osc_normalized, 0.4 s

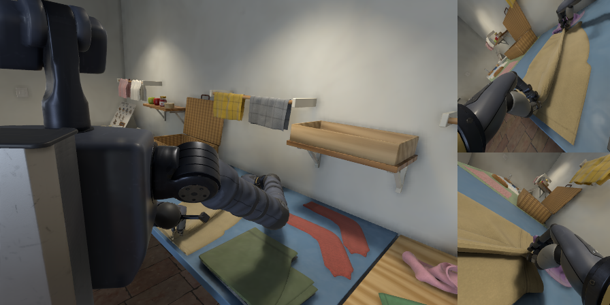R 671 -468 41, 45 19 -87, 80 34 49, 2, tips 15 35 125, 21 52 126, 3 52 126, -13 47 122, -28 49 109. L 360 -188 43, 33 -3 -94, -94 10 -33, 0, tips 18 -35 124, 22 -50 126, 6 -49 125, -13 -47 122, -28 -49 109. Base. Camera -432 -217 556, 95 -15 -27, -14 -99 5

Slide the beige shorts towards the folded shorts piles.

[-0.026, -0.020, -0.024, 0.002, -0.009, 0.002, 1.00, 0.000, 0.000, 0.000, 0.000, 0.000, 0.000, 0.000, 0.000, 0.000, 0.000, 0.000, 0.000, 0.000, 0.000, 0.000, -0.045, -0.039, -0.051, -0.002, -0.010, -0.002, 1.00, 0.000, 0.000, 0.000, 0.000, 0.000, 0.000, 0.000, 0.000, 0.000, 0.000, 0.000, 0.000, 0.000, 0.000, 0.000, 0.000, 0.000, 0.000]
